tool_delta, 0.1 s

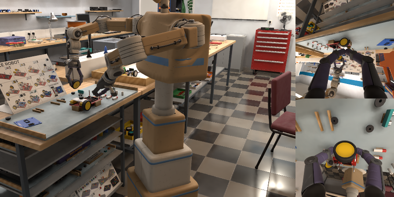R -441 468 1671, 3 97 -24, 54 18 82, 52, tips 0 -34 145, 0 35 146. L -239 432 1347, -42 71 57, -75 8 -66, 0, tips 0 9 146, 0 -5 146. Base. Camera 588, 0 32 95, 100 -2 0

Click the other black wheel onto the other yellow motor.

R484458510513484493485t500537485i500448474 L480492547503488472501t500498499i500503498 B500500500
